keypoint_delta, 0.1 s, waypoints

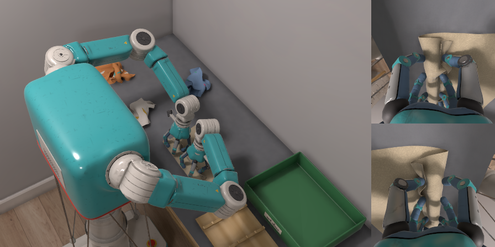R 52 1459 1028, -22 97 -12, -95 -19 24, 49, tips 0 -31 123, 31 0 123, 0 31 123, -31 0 123. L -12 1459 1130, -20 97 -15, 21 19 96, 46, tips 0 31 123, 29 0 123, 0 -29 123, -30 0 123. Base. Camera 1484, 1 76 65, 100 -2 0

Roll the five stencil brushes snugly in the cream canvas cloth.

R505501505496500492488494494t500499500i500500500m500500500r499500500 L505501504489499488492496497t500500499i500500500m500501500r501500500 B500500500
